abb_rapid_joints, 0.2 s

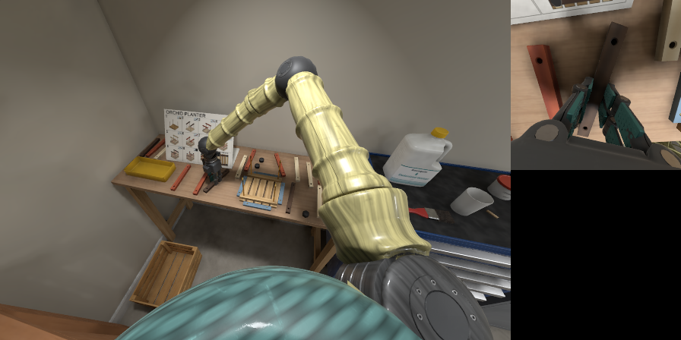R joints 106 21 36 87 114 45 -70, 809 -145 24, 0 0 -100, -88 -48 0, 21. Torso joints 792. Base. Head -27 46. Camera 122 -37 782, 62 -32 -72, -45 -89 0
MoveAbsJ [105.7,20.8,36.1,87.1,114.0,44.9,-69.9], vmax, fine, tool0;
g_MoveTo 21.2;
Set_torso [792.3];
Set_base [0.0,0.0,0.0];
Set_head [-27.0,46.0];

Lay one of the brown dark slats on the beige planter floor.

MoveAbsJ [106.5,21.1,36.3,87.7,114.2,45.5,-69.9], vmax, fine, tool0;
g_MoveTo 0.4;
Set_base [0.3,0.0,0.0];
